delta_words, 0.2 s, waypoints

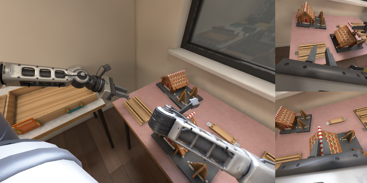R 195 403 271, 62 64 45, 59 0 -81, 11. L -59 384 405, 79 57 21, 26 -1 -97, 28. Base. Camera 568, 0 68 74, 100 0 0

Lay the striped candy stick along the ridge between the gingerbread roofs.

R down 8 near 1 close 3 L right 0 B500500500
